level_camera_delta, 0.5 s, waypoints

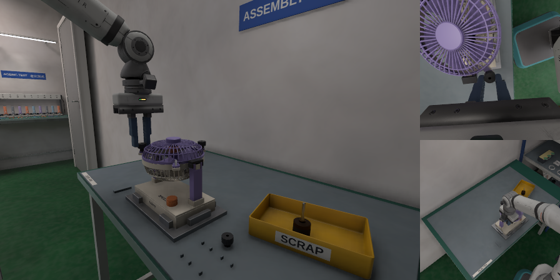R -177 108 524, 0 100 0, -76 0 -65, 21. Base. Camera 275, 0 19 98, 100 -1 0

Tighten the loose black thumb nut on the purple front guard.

R498500497500437500515
